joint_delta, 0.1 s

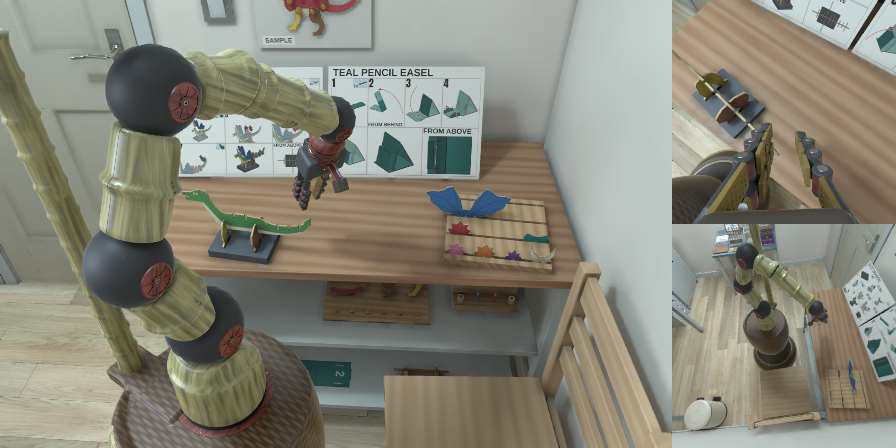R joints -1 -22 40 109 33 48 -89, 455 120 912, 16 40 -90, 93 -37 0, 28. Torso joints 37. Base. Camera -315 -550 1691, 60 47 -65, 59 -81 -4

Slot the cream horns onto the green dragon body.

R521508489501465470596500 B500500500
